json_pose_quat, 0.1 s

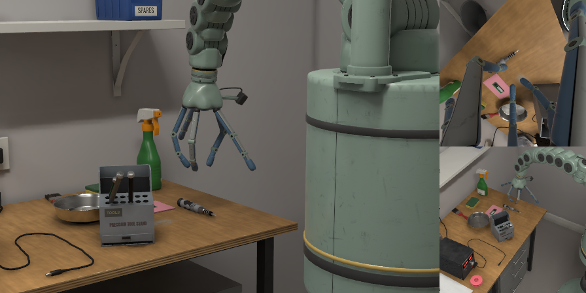R 655 -93 134, 11 0 -99, 0 100 0, 40, tips 0 -30 192, 139 -45 165, 14 19 192, -14 20 192, -139 -45 165. Camera -700 899 494, 78 -60 -19, -61 -79 0
{"arm": {"position": [0.655, -0.093, 0.134], "rotation": [0.056, -0.001, 0.998, 0.002], "gripper": 0.040, "thumb": [0.000, -0.030, 0.192], "index": [0.139, -0.045, 0.165], "middle": [0.014, 0.019, 0.192], "ring": [-0.014, 0.020, 0.192], "little": [-0.139, -0.045, 0.165]}}

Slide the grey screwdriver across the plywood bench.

{"arm": {"position": [0.667, -0.111, 0.093], "rotation": [0.066, 0.000, 0.998, -0.002], "gripper": 0.026, "thumb": [0.000, -0.020, 0.189], "index": [0.135, -0.044, 0.168], "middle": [0.008, 0.012, 0.189], "ring": [-0.008, 0.012, 0.189], "little": [-0.135, -0.044, 0.168]}}
